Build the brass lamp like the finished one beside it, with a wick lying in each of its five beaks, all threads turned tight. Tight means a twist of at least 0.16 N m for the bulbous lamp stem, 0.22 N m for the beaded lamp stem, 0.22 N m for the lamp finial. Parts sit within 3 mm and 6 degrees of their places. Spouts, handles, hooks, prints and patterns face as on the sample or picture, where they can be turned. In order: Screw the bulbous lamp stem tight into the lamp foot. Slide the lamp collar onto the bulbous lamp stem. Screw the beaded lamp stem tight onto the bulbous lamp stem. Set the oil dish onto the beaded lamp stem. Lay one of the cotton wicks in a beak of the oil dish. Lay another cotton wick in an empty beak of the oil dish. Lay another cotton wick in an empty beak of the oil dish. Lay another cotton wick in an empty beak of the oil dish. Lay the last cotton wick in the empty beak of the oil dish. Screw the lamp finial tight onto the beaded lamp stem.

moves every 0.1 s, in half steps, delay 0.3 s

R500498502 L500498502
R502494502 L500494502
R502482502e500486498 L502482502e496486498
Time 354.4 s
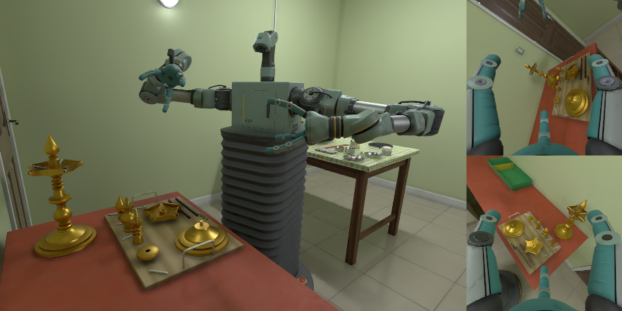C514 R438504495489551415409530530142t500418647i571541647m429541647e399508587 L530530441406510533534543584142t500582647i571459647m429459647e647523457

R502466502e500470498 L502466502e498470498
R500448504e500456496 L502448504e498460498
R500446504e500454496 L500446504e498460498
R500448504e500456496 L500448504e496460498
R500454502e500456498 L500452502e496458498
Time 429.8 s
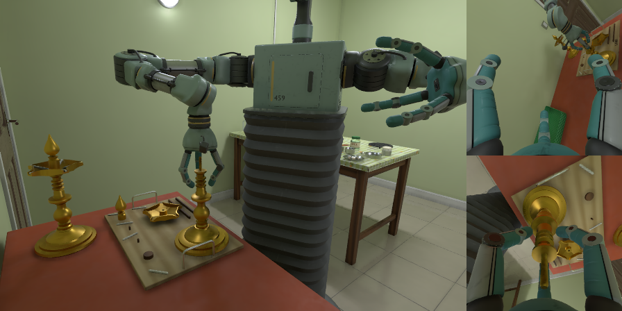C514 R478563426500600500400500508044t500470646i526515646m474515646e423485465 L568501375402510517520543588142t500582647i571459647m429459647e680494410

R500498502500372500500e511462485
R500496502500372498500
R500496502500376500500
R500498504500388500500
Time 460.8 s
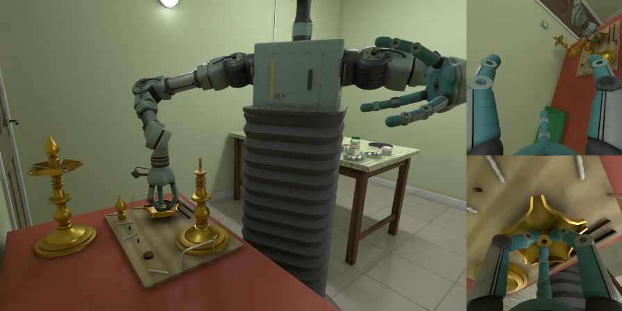C514 R440596462500600500556500583018t500483644i515508644m485508644e416503520 L567501375402511517520543588142t500582647i571459647m429459647e680493410

R528382477500464500500
R535386471500462500500i467484475m533484474
R537392465500460500500
R544398460500460500500
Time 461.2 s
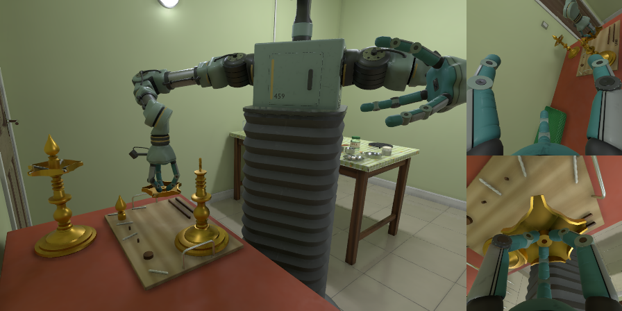C514 R443577460500600500542500591018t500483644i515508644m485508644e416497521 L568501375402510517520543588142t500582647i571459647m429459647e680493410

R548404456500460500500
R555408453500460500500e495476409
R559414447500460500500
R564420442500460500500
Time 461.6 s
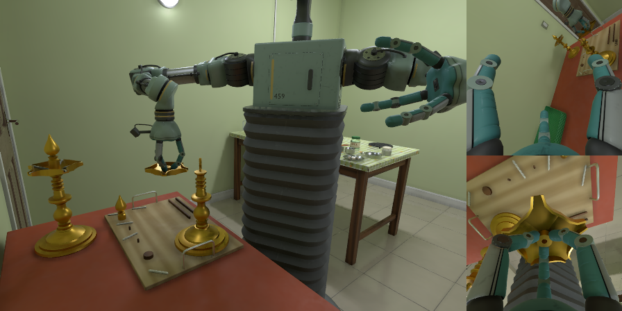C514 R451556452499600500515500599018t500483644i515508644m485508644e414494512 L568501375402510517520543588142t500582647i571459647m429459647e680493410

R570426438500462498500
R577434433500466498500
R579446431500468500500
R574466435500474500500
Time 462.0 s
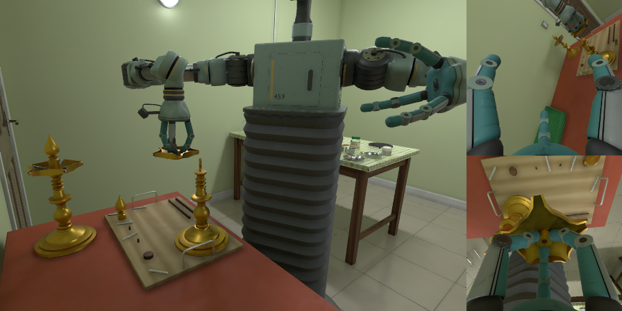C514 R461543443499600500492500600018t500483644i515508644m485508644e414489492 L568501375402510517520543588142t500582647i571459647m429459647e680493410

R564484444500480500500i467485475m533485474
R542506464
R522518482498494500500
R506518497
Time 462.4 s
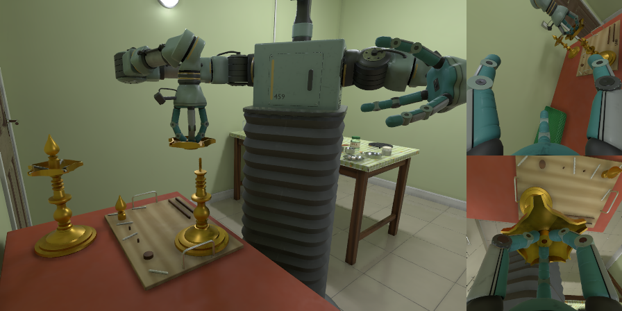C514 R474535430499600500473500596018t500483644i515508644m485508644e420485470 L568501375402510517520543588142t500582647i571459647m429459647e680493410

hold
hold
hold
hold
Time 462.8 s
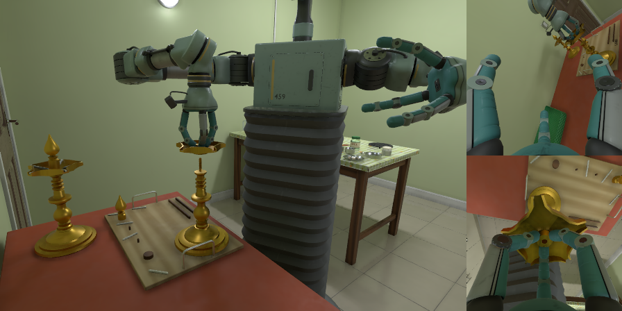C514 R479538426499600500469500595018t500483644i515509644m485508644e422487466 L568501375402510517520543588142t500582647i571459647m429459647e680493410

hold
R500500504
R499504506t500522487i466485474m534485473
R499508506
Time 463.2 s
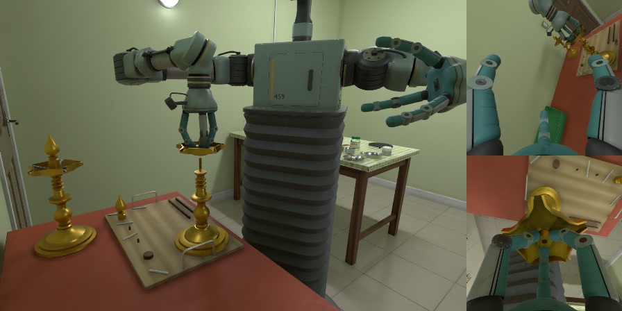C514 R479538426500600500469500595018t500483644i515509644m485508644e422487466 L568501375402510517520543588142t500582647i571459647m429459647e680493410

R498510504
R498510504
R500510504
R502508502
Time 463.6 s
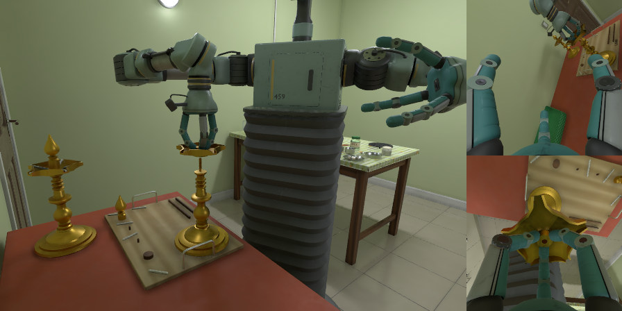C514 R479540426499600500469500595018t500483644i515509644m485508644e422488467 L568501375402510517520543588142t500582647i571459647m429459647e680493410

R500508502
R500508502
R500508504
R500508504
